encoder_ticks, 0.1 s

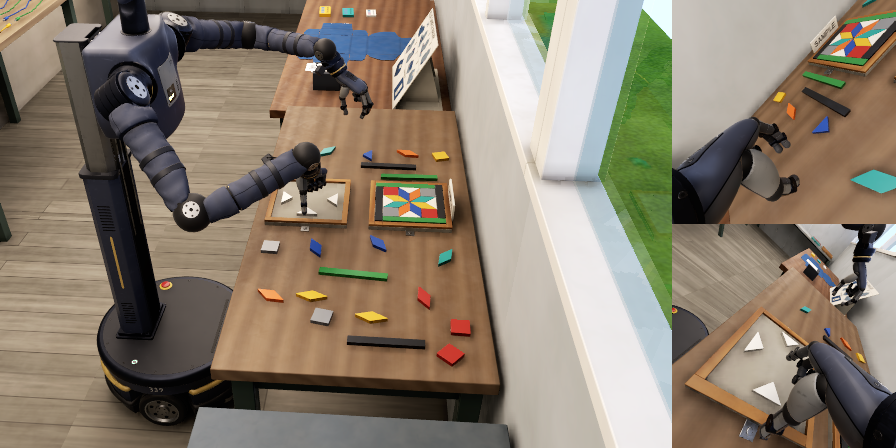R joints 38 32 -33 93 77 -87 -54, 507 -144 62, 0 0 -100, 1 100 0, 71, tips 15 -12 123, 16 105 124, 6 44 77, -10 40 66, -21 39 60. L joints 60 56 -62 92 62 -57 20, 621 301 112, 1 0 -100, -97 26 -1, 42, tips 15 -18 124, 24 -75 125, 6 -75 125, -10 -40 66, -22 -39 59. Torso joints 733. Base. Camera 689 -1705 1095, -5 81 -58, 100 6 0
2476,2411,1672,3105,2924,1055,1435,71,15,-12,123,16,105,124,6,44,77,-10,40,66,-21,39,60,2729,2683,1345,3093,2749,1395,2275,42,15,-18,124,24,-75,125,6,-75,125,-10,-40,66,-22,-39,59,733,0,0,2048

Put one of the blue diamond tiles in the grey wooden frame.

2476,2413,1673,3104,2925,1054,1439,70,15,-8,124,15,100,124,6,44,75,-10,40,65,-21,39,59,2729,2683,1345,3094,2749,1395,2275,42,15,-19,124,24,-75,125,6,-75,125,-10,-40,66,-21,-39,58,733,0,0,2048
